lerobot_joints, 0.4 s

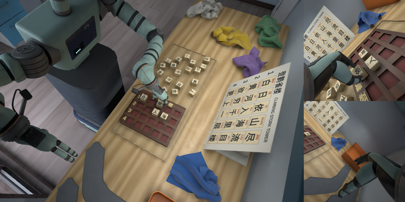R joints 105 125 -70 121 126 -82 48, 419 -425 1084, 0 0 -100, 100 -1 0, 81, tips 13 -10 103, 18 89 104, 3 90 105. L joints 71 20 -54 96 63 -116 110, 546 -29 817, 0 -1 -100, -100 0 0, 14, tips 12 -20 104, 12 -57 105, 5 -37 53. Torso joints 165. Base. Camera 710 -408 1580, -24 42 -87, 88 48 -1
{"right_j1.pos": 105.2, "right_j2.pos": 125.2, "right_j3.pos": -70.4, "right_j4.pos": 120.5, "right_j5.pos": 125.9, "right_j6.pos": -82.1, "right_j7.pos": 47.7, "right_grip.pos": 100, "right_thumb_x.pos": 12.7, "right_thumb_y.pos": -10.5, "right_thumb_z.pos": 103.3, "right_index_x.pos": 17.8, "right_index_y.pos": 89.1, "right_index_z.pos": 104.2, "right_middle_x.pos": 3.4, "right_middle_y.pos": 89.7, "right_middle_z.pos": 105.2, "left_j1.pos": 70.9, "left_j2.pos": 20.4, "left_j3.pos": -54.4, "left_j4.pos": 95.8, "left_j5.pos": 62.9, "left_j6.pos": -116.0, "left_j7.pos": 110.4, "left_grip.pos": 18, "left_thumb_x.pos": 12.5, "left_thumb_y.pos": -20.4, "left_thumb_z.pos": 104.4, "left_index_x.pos": 12.2, "left_index_y.pos": -57.3, "left_index_z.pos": 105.2, "left_middle_x.pos": 5.4, "left_middle_y.pos": -37.5, "left_middle_z.pos": 53.2, "t1.pos": 165.3, "forward.pos": 0.0, "left.pos": 0.0, "turn_left.pos": 0.0}

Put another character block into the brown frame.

{"right_j1.pos": 105.2, "right_j2.pos": 125.1, "right_j3.pos": -70.4, "right_j4.pos": 120.5, "right_j5.pos": 125.9, "right_j6.pos": -82.1, "right_j7.pos": 47.8, "right_grip.pos": 100, "right_thumb_x.pos": 12.6, "right_thumb_y.pos": -10.3, "right_thumb_z.pos": 103.3, "right_index_x.pos": 17.8, "right_index_y.pos": 89.0, "right_index_z.pos": 104.3, "right_middle_x.pos": 3.4, "right_middle_y.pos": 89.6, "right_middle_z.pos": 105.3, "left_j1.pos": 70.1, "left_j2.pos": 20.3, "left_j3.pos": -55.1, "left_j4.pos": 95.3, "left_j5.pos": 61.2, "left_j6.pos": -114.3, "left_j7.pos": 109.8, "left_grip.pos": 0, "left_thumb_x.pos": 13.6, "left_thumb_y.pos": -37.4, "left_thumb_z.pos": 99.6, "left_index_x.pos": 14.8, "left_index_y.pos": -40.4, "left_index_z.pos": 100.3, "left_middle_x.pos": 5.4, "left_middle_y.pos": -37.6, "left_middle_z.pos": 53.2, "t1.pos": 165.3, "forward.pos": 0.1, "left.pos": -0.1, "turn_left.pos": 0.0}
